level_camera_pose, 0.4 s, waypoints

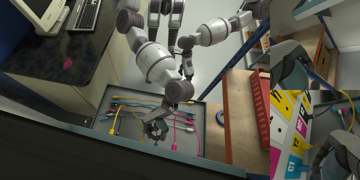R 46 637 81, 10 66 -74, -84 46 29, 0, tips 25 46 134, 28 63 135, 9 56 79. L 288 836 521, 0 100 0, -34 0 94, 17, tips 24 -32 133, 26 -84 135, 9 -55 93. Base. Camera 1539, -7 88 46, 100 7 0
R512659270510566426416546529000t500500500i500500500m500500500 L572709380500600500466500594017t500500500i500500500m500500500 B500500500

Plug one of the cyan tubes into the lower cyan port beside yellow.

R512659270511567426416546529000t504528482i506475481m500500499 Lt500501500m500500498
